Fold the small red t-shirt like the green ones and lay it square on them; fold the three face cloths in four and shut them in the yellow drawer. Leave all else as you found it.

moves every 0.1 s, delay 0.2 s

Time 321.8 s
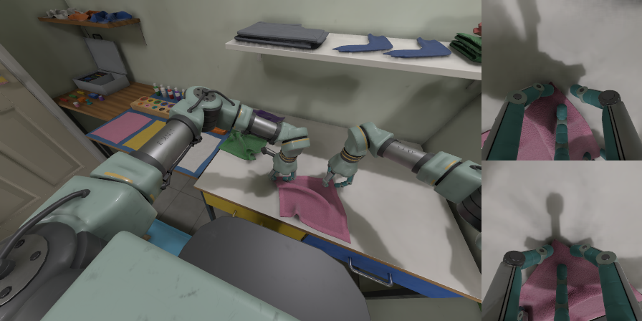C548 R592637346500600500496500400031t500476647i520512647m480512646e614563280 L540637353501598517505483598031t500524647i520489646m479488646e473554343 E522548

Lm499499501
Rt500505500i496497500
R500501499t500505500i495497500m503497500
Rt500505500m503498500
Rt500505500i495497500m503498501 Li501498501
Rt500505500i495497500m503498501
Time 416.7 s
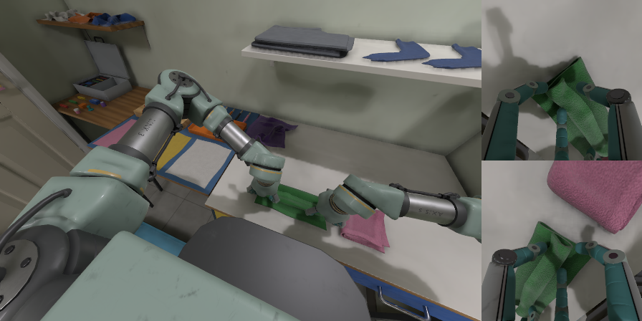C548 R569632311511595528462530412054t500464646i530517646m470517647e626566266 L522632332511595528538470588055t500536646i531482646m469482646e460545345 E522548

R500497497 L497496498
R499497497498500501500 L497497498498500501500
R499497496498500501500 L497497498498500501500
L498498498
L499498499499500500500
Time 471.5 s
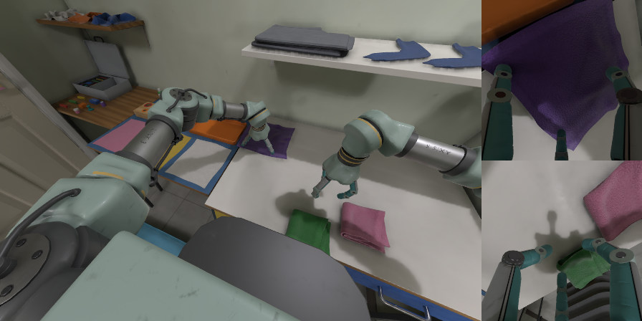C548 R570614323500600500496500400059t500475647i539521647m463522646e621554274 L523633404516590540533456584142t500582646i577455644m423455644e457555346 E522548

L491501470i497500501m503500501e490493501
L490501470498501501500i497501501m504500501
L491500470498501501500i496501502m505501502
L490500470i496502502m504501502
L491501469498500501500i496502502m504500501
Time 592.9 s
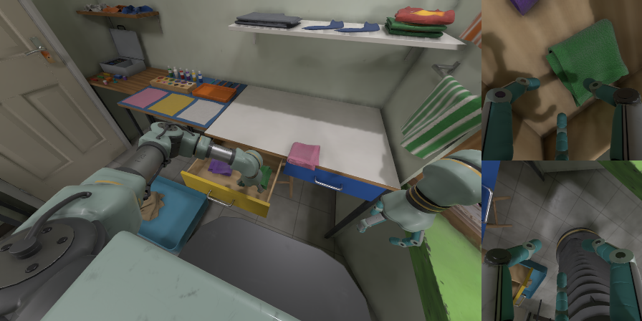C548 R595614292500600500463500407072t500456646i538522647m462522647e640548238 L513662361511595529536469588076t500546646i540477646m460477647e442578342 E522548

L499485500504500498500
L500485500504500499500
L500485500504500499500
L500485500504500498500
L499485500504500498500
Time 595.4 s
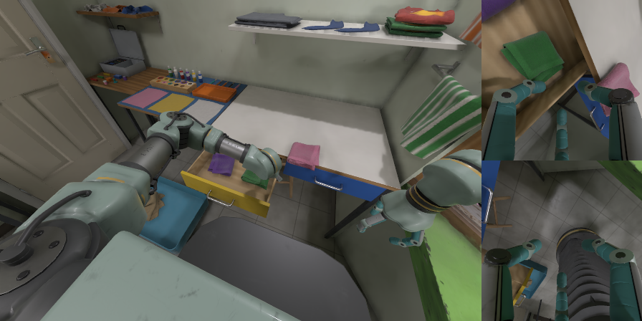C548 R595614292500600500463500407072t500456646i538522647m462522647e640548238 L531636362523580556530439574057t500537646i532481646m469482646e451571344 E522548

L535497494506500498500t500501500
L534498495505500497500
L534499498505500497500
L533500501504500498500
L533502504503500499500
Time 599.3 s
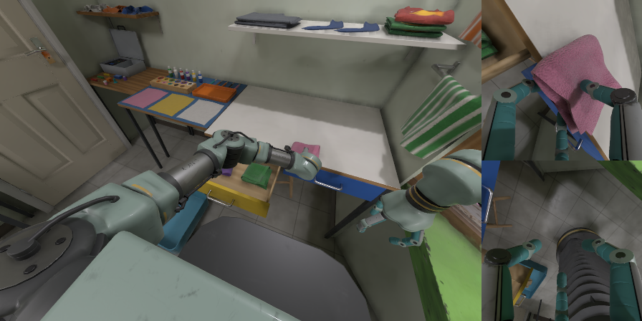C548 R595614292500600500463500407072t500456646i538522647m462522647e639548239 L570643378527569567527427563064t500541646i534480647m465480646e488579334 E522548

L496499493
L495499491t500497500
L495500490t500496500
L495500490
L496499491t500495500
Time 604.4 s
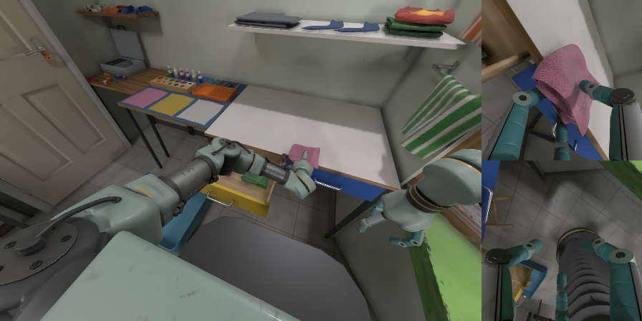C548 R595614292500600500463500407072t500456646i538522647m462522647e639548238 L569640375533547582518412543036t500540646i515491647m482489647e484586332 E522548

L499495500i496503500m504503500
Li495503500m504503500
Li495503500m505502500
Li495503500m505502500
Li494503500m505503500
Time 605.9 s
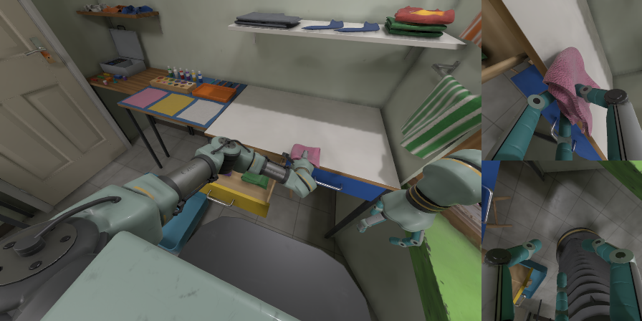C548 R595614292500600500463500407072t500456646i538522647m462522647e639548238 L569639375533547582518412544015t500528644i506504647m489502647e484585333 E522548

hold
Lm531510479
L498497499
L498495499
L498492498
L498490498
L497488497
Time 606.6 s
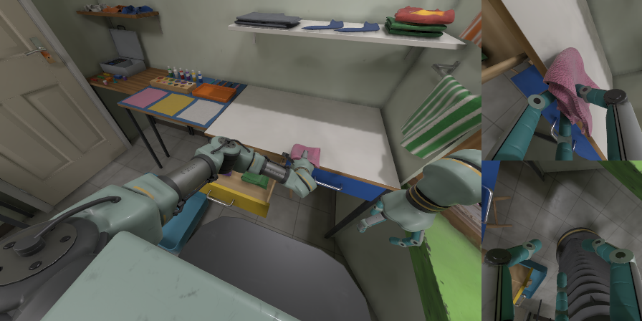C548 R595614292500600500463500407072t500456646i538522647m462522647e639548238 L569639375533547582518412544015t500528644i506504647m489502647e484585333 E522548

L497486497
L497486497
L496486497
L495487497
L495487496499500500500
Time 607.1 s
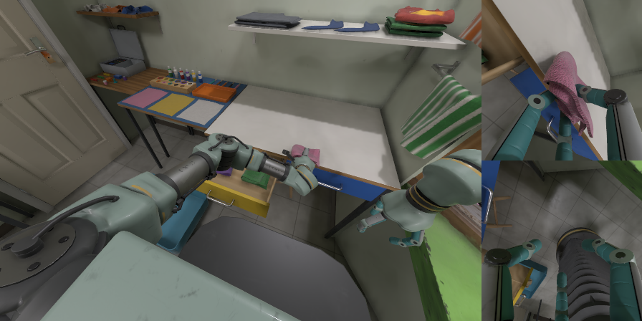C548 R595614292500600500463500407072t500456646i538522647m462522647e639548238 L568634374533547582518412544015t500528644i506504647m489502647e483583334 E522548

L495487496499500501500
L495489496498500501500
L496491496
L497493497
L497494498
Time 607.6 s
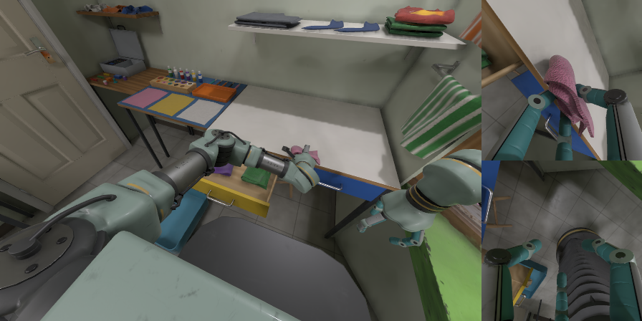C548 R595614292500600500463500407072t500456646i538522647m462522647e639548238 L567629372533549581519413545015t500528644i506504647m489502647e481580336 E522548

hold
hold
L499498499499500500500
hold
hold
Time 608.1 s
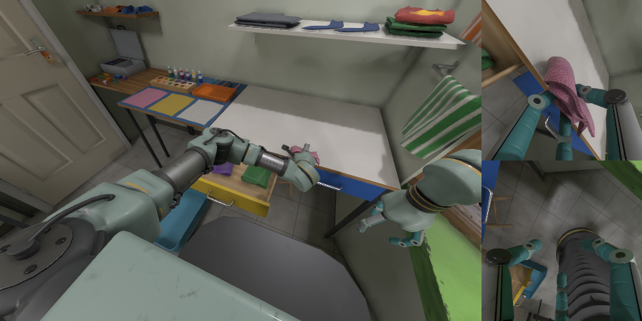C548 R595614292500600500463500407072t500456646i538522647m462522647e639548238 L566627372533549581519413546015t500528644i506504647m489502647e480579337 E522548

hold
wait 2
L495496498
L491493496
L486489493
L483488492e488494506
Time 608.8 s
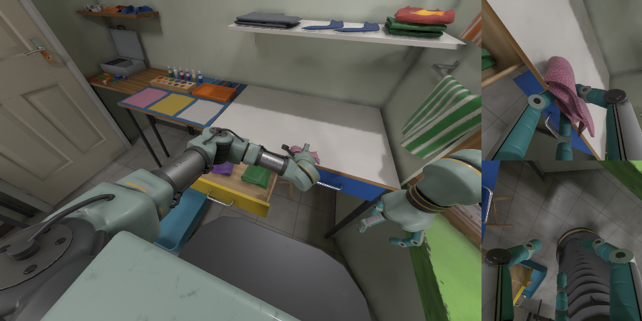C548 R595614292500600500463500407072t500456646i538522647m462522647e639548238 L565627371533550580519414546015t500528644i506504647m489502647e479579337 E522548

L480488493
L478490494
L477493496
L476496497
L475497499
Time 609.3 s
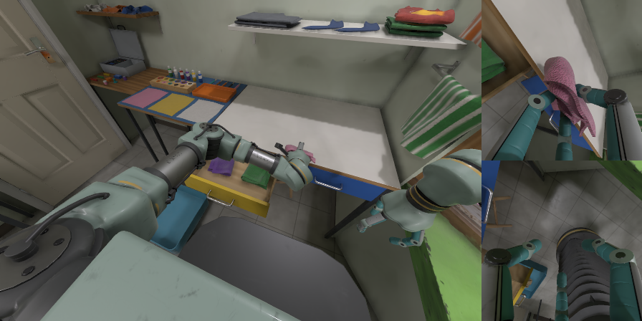C548 R595614292500600500463500407072t500456646i538522647m462522647e639548238 L557622368533550580519413546015t500528644i506504647m489502647e473577340 E522548

L475497499
L475497500
L475498499499500501500
L475498500
L475498500
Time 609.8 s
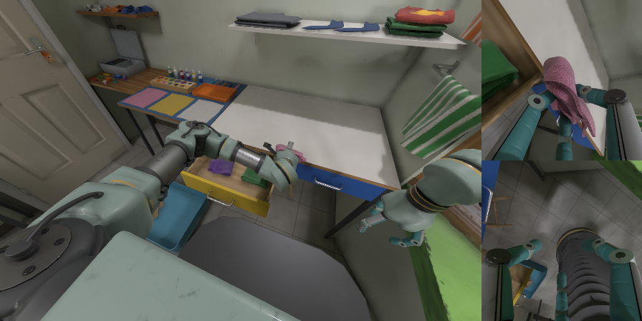C548 R595614292500600500463500407072t500456646i538522647m462522647e640548238 L547622368533550580519414546015t500528644i506504647m489502647e463577342 E522548

L475498501
L475499502
L476500504
L476501505499500500500
L476501506e478493501
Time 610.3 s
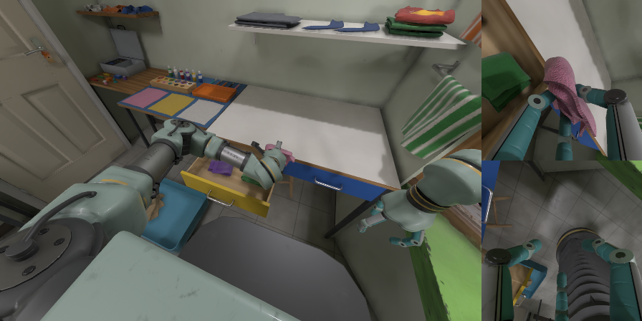C548 R595614292500600500463500407072t500456646i538522647m462522647e640548238 L537621369533551580520414547015t500528644i506504647m489502647e452576343 E522548

L476501507
L477502507
L478503507
L481505506499500500500
L483508505
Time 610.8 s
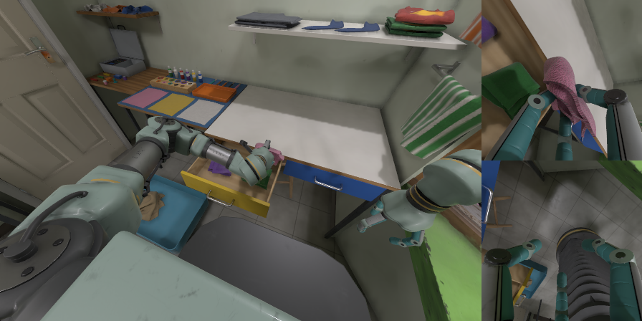C548 R595614292500600500463500407072t500456646i538522647m462522647e640548238 L525623372532552579520415548015t500528644i506504647m489502647e442574343 E522548

L488513503
L492517502
L495518501
L497516500
L498512500
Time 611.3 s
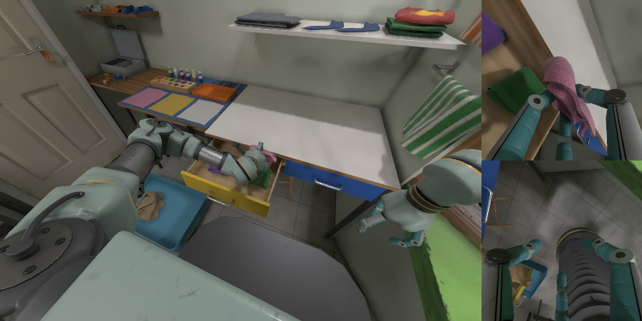C548 R595614292500600500463500407072t500456646i538522647m462522647e640548238 L520629374532553578520415549015t500528644i506504647m489502647e435575342 E522548

L499508499
L499503499
hold
hold
hold
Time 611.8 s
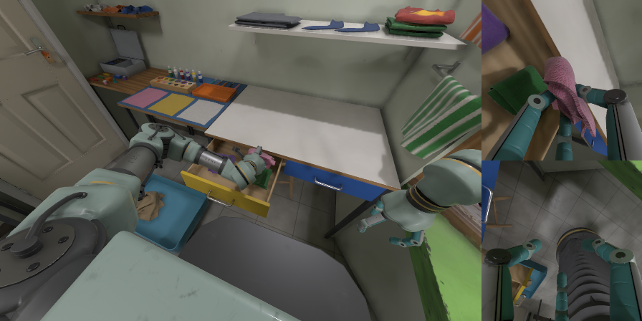C548 R595614292500600500463500407072t500456646i538522647m462522647e640548238 L519634374532553579520415549015t500528644i506504647m489502647e435578341 E522548

hold
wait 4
L500502501
L500506502
L500510504
L500512505
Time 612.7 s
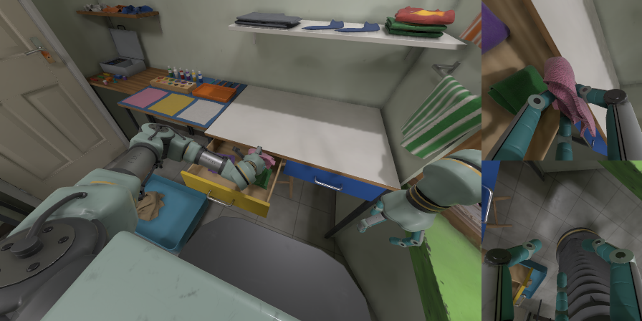C548 R595614292500600500463500407072t500456646i538522647m462522647e640548238 L519634374532553579520415549015t500528644i506504647m489502647e435579341 E522548

L500514506
L500514507
L501512509
L503510511e510499502
L504509512e510499502
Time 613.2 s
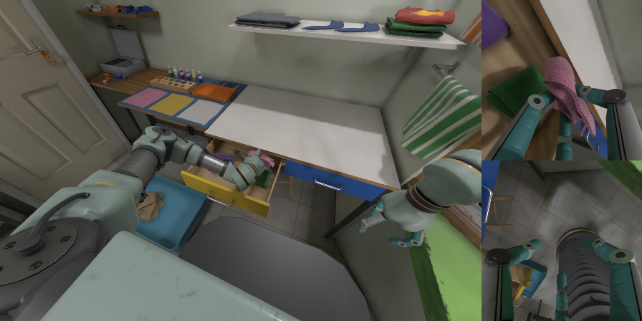C548 R595614292500600500463500407072t500456646i538522647m462522647e640548238 L519639377532553579520415549015t500528644i506504647m489502647e436581340 E522548

L505507513
L504507513
L504507513
L503509511
L503510509
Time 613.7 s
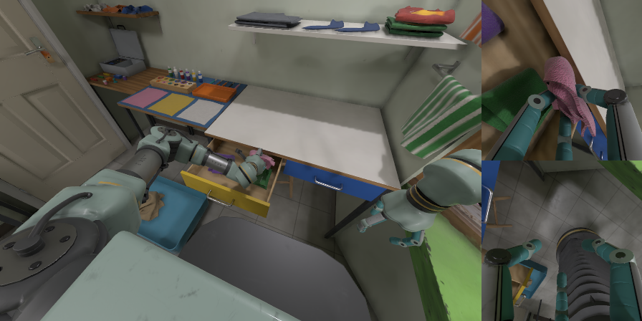C548 R595614292500600500463500407072t500456646i538522647m462522647e640548238 L521644382532553579520415549015t500528644i506504647m489502647e440581340 E522548

L502512505499500501500
L500513501498500501500
L497512495497500501500
L495509490496500502500
L494506487495500502500
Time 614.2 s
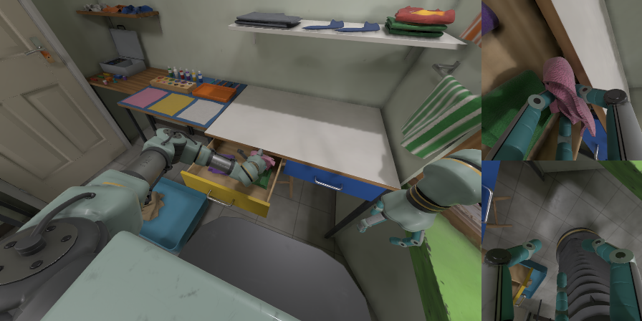C548 R595614292500600500463500407072t500456646i538522647m462522647e640548238 L523650387532554578521416550015t500527644i506504648m489502647e443583340 E522548

L493504486494500502500
L492503485494500502500
L492502485494500503500
L493502484494500503500
L493501484493500503500t500488496
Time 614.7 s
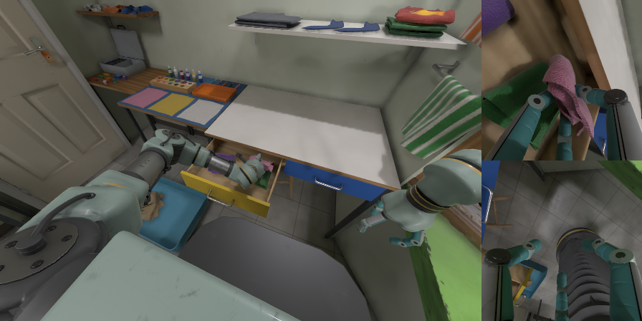C548 R595614292500600500463500407072t500456646i538522647m462522647e640548238 L520654381530561573523421556014t500527644i506504648m489502647e441583340 E522548

L493500485494500502500
L493499488495500502500
L495499491496500502500
L497499494m532511479
L498499496t500488496
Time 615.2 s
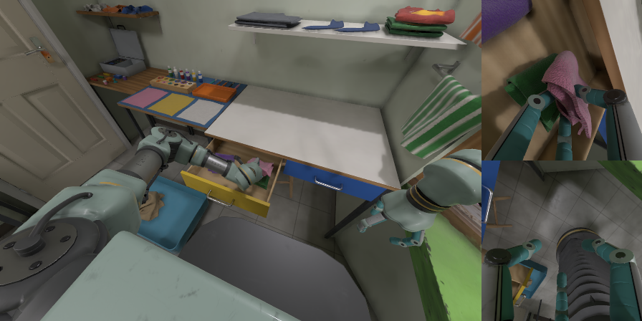C548 R595614292500600500463500407072t500456646i538522647m462522647e640548238 L517656375528569567526427563014t500527644i506503648m489501648e439582340 E522548

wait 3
Lt500488495
hold
hold
L500499501
L501499504499500500500
L502499506
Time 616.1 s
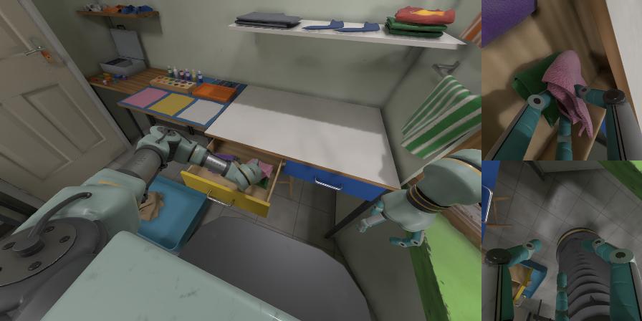C548 R595614292500600500463500407072t500456646i538522647m462522647e640548238 L517656373527570566527429565013t500526644i507503648m490501648e439581340 E522548

L503499508499500500500
L502502507498500501500
L502504507497500501500
L501506505497500501500
L501506504497500501500i469511477
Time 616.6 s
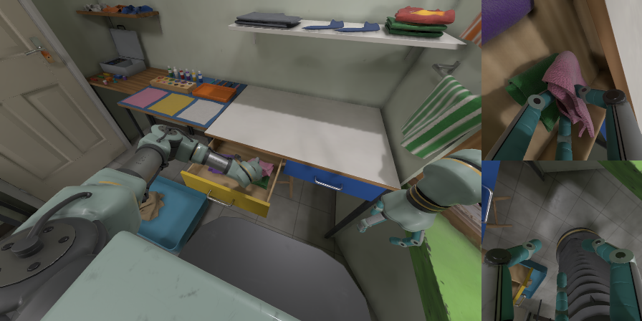C548 R595614292500600500463500407072t500456646i538522647m462522647e640548238 L518656376526572565527430566013t500526644i507503648m490501648e440580341 E522548

L500506503497500502500e509496502
L500505503497500502500
L500504502
L500503501498500500500
hold
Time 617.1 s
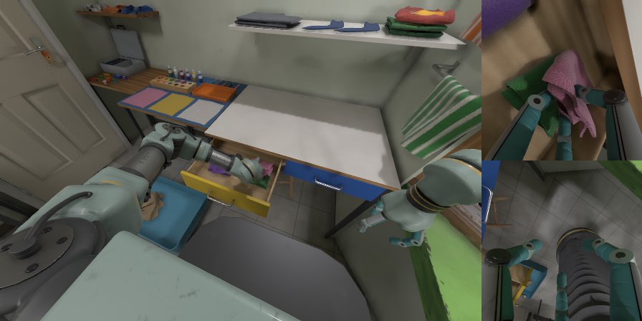C548 R595614292500600500463500407072t500456646i538522647m462522647e640548238 L518660378525575561529434570013t500526644i507503648m490501648e443579342 E522548

hold
hold
L499496498501500500500
L499493496502500500500
L499490494504500499500
L499488493505500498500
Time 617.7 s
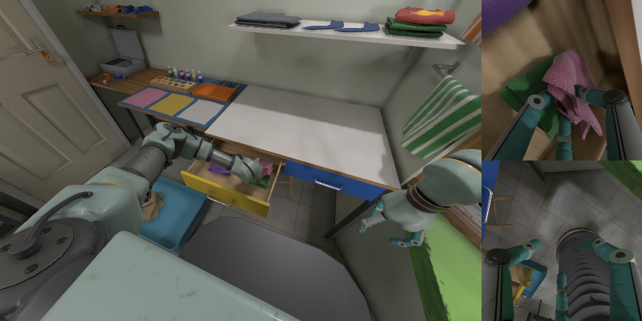C548 R595614292500600500463500407072t500456646i538522647m462522647e640548238 L518661378525576560529435571013t500526644i507503648m490501648e444579342 E522548

L498488493505500498500
L499487493505500498500
L499486493504500498500
L500486492504500498500
L500486492m532511478
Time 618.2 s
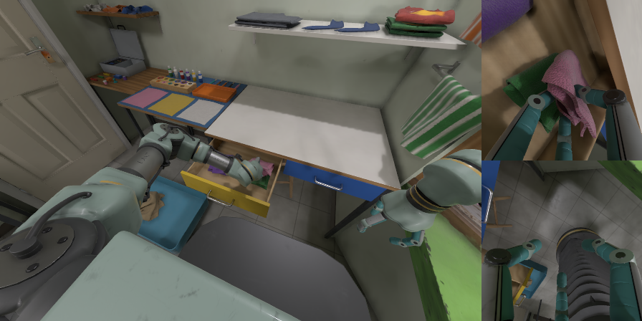C548 R595614292500600500463500407072t500456646i538522647m462522647e640548238 L518656376526572565527430566013t500526644i507503648m490501648e441579341 E522548

L500487492503500499500
L500488493
L500490494502500499500
L500492495
L500494497
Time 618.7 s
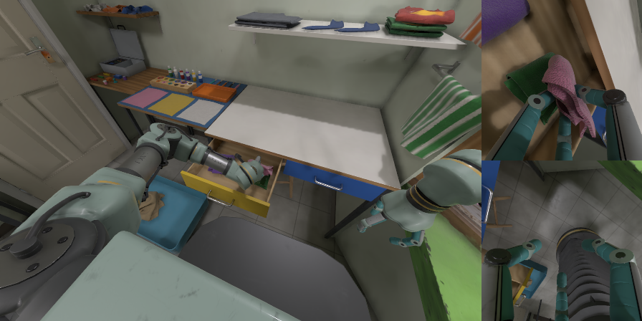C548 R595614292500600500463500407072t500456646i538522647m462522647e640548238 L519650373528568568526427563014t500526644i507503648m490501648e440579341 E522548

L500496498501500500500
hold
hold
hold
hold
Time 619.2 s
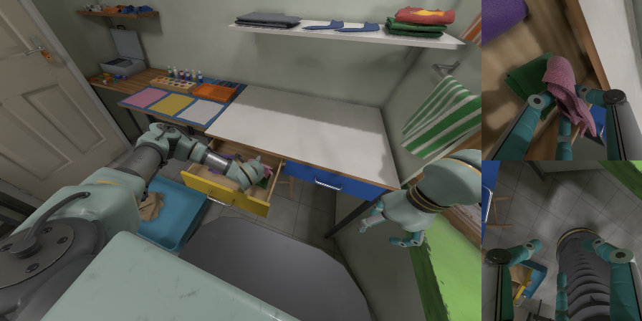C548 R595614292500600500463500407072t500456646i538522647m462522647e640548238 L519648372528567569526426562014t500526644i507503648m490501648e440579341 E522548

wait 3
L498500499
L497502498499500500500
L496505498
L497507497498500501500
L497508497498500501500
L497508496497500501500
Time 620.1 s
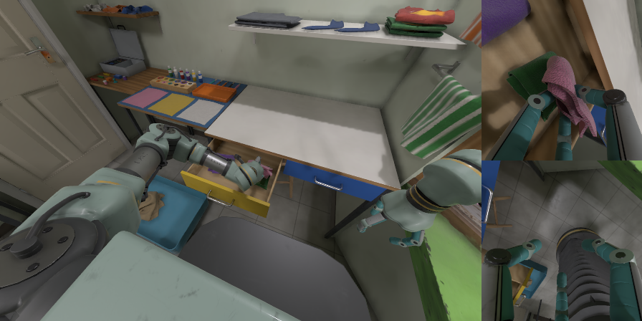C548 R595614292500600500463500407072t500456646i538522647m462522647e640548238 L518650371528568568526426563014t500526644i507503648m490501648e439579341 E522548

L496508495496500501500
L496507494496500502500
L496506494496500502500
L496506495496500502500
L495506498
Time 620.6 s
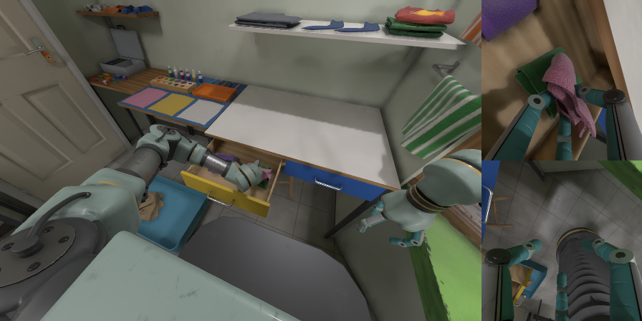C548 R595614292500600500463500407072t500456646i538522647m462522647e640548238 L517654369526572564527431567013t500526644i507503648m490501648e439580341 E522548

L494506501498500501500
L493506504498500501500
L493506505498500501500
L494505506498500501500
L494505505
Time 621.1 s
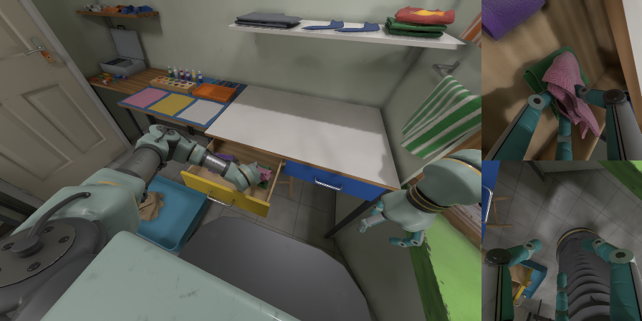C548 R595614292500600500463500407072t500456646i538522647m462522647e640548238 L515657369525575561529434570013t500526644i507503648m490501648e439580341 E522548

L495504505498500501500
L495504504
L496502504
L497501502499500500500
L498500501
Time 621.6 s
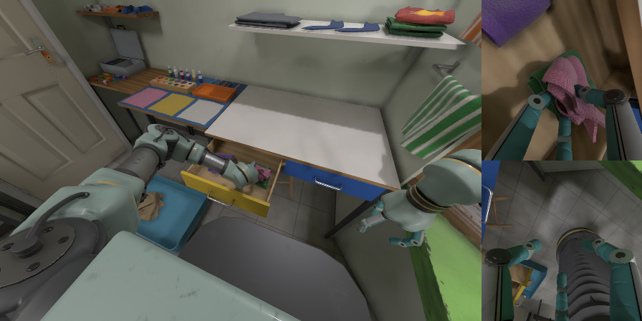C548 R595614292500600500463500407072t500456646i538522647m462522647e640548238 L512660372524577559529436571013t500526644i507503648m490501648e438580341 E522548

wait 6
Lt500489496i471510479m530510480
L500498499t500498499i488500491m513501491
L500497499499500500500t500512502i516483499m486485499
Lt500519503i528477499m473478499
L499497499499500501500t500520503i529478499m468477499
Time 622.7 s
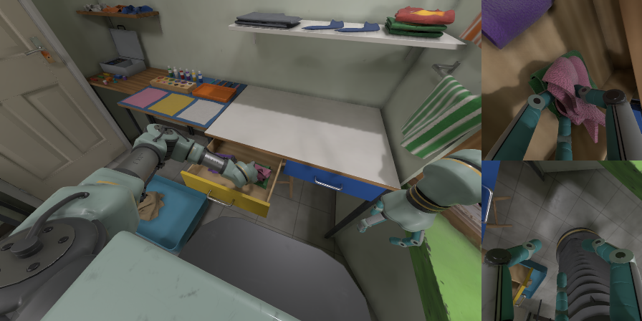C548 R595614292500600500463500407072t500456646i538522647m462522647e640548238 L512661372524578558529437572013t500526644i507503648m490501648e437580341 E522548

L499497498i526484499m476485499
Lt500504500i513492499
L500497498499500500500m496498500
Lm500500501
L500497499499500500500
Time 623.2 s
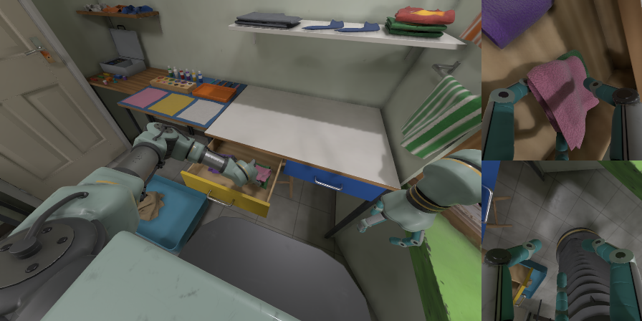C548 R595614292500600500463500407072t500456646i538522647m462522647e640548238 L512660372523579557530438573076t500547647i539478646m460477646e437579341 E522548

L499497498499500500500m501501500
hold
L499497498499500501500
hold
L500497499499500500500
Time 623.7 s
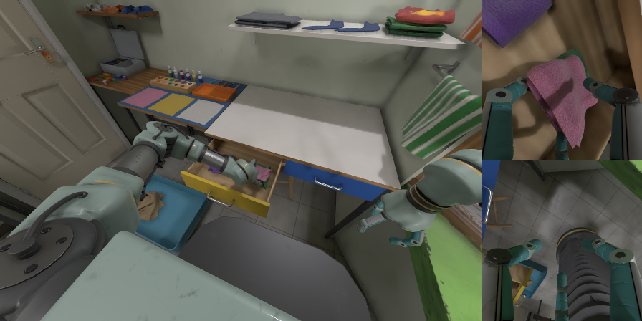C548 R595614292500600500463500407072t500456646i538522647m462522647e640548238 L512659372523580556530439574077t500546647i540477646m460477647e437578341 E522548

L500497499499500500500
L499496499499500500500
hold
L499497498499500500500
hold
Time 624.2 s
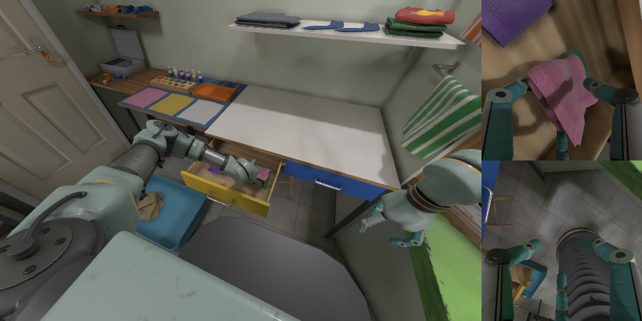C548 R595614292500600500463500407072t500456646i538522647m462522647e640548238 L512659371522581555530441575076t500546647i540477646m460477647e438577342 E522548

L500497498499500501500
hold
hold
L499498499
hold
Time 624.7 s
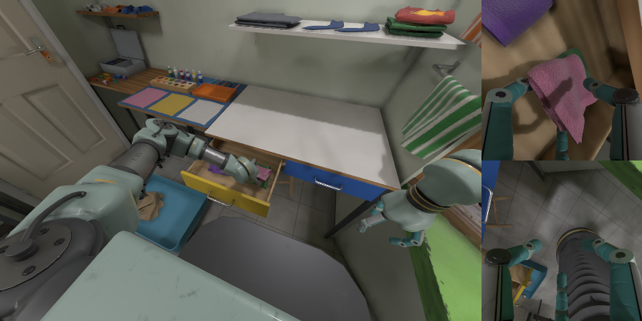C548 R595614292500600500463500407072t500456646i538522647m462522647e640548238 L512658371522582554531442575077t500546647i540477646m460477647e438576342 E522548

hold
hold
L499499497498500500500
L498500495496500501500
L497500492493500503500e505491503
L497501490491500504500e507489504
